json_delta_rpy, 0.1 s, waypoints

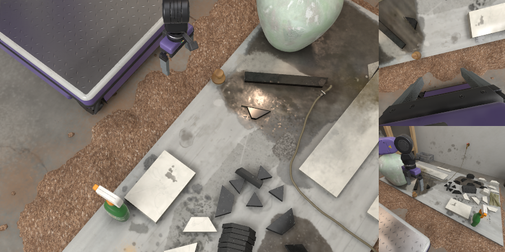R 566 11 314, 0 0 -100, 0 -100 0, 110. Camera 1117 -647 1731, -24 32 -92, 79 61 0

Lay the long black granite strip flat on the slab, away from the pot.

{"arm": {"position": {"x": 0.5, "y": -0.9, "z": -8.1}, "rotation": {"roll": 0.0, "pitch": -0.1, "yaw": 0.0}}}
